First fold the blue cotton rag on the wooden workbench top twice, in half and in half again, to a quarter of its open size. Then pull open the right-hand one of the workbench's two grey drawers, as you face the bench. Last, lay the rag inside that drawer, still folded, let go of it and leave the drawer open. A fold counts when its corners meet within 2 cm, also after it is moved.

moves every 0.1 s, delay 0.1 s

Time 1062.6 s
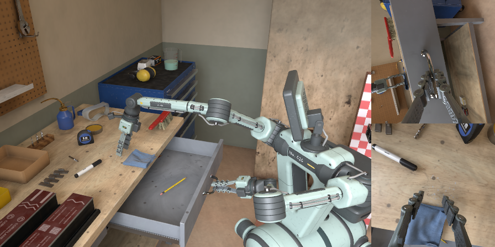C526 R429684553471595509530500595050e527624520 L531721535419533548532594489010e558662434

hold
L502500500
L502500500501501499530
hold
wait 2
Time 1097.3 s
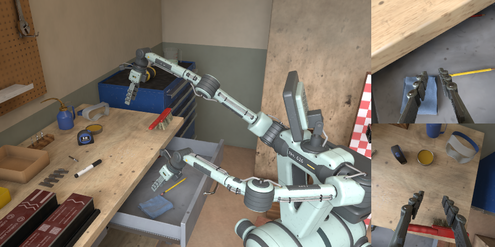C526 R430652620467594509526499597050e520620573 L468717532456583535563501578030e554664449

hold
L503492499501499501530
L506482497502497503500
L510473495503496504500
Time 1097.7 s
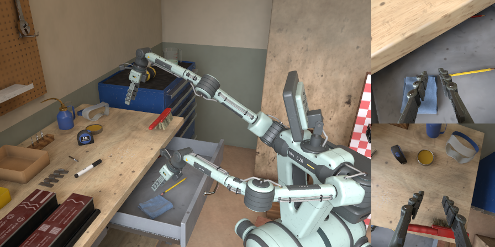C526 R430652620467594509526499597050e520620573 L469715532455582535562500578030e554663448

L513469494504496505500
L515467493505495506500e510478475
L516466491505495506500
L518467489504495507500
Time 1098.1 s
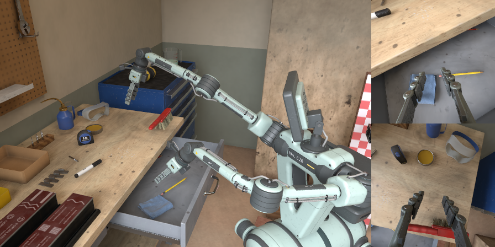C526 R430652620467594509526499597050e520620573 L474702529446576536557500582047e558655439

L520468488504494507500
L520468488505494507500
L519470488505495507500
L515478490503496505500
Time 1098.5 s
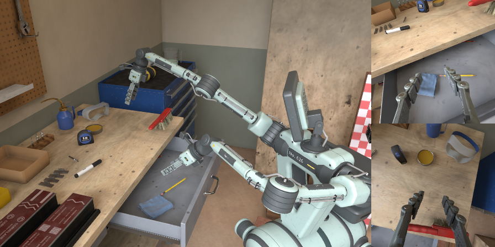C526 R430652620467594509526499597050e520620573 L483687524435567536549501587060e564647428

L510485494502497503500
L504492497
L501498499
hold
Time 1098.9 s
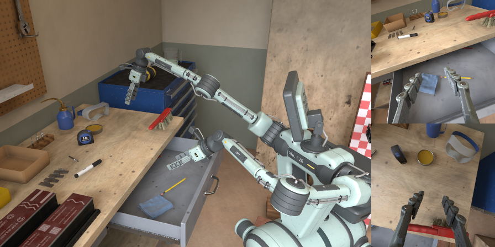C526 R430652620467594509526499597050e520620573 L488680521430561535545500589060e567644423

hold
hold
hold
hold
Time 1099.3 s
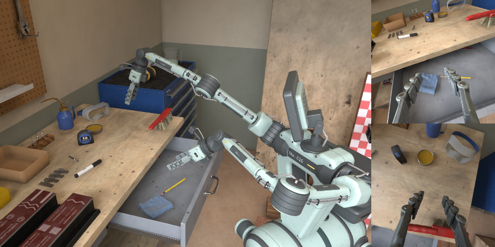C526 R430652620467594509526499597050e520620573 L488680521430562535545500589060e567644423

hold
hold
hold
hold
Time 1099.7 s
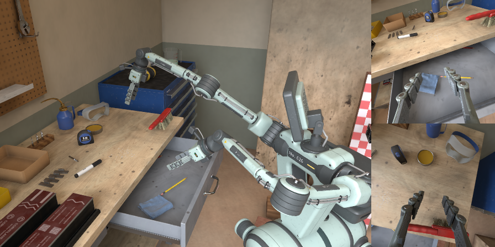C526 R430652620467594509526499597050e520620573 L488680521430562535545500589060e567644423

done
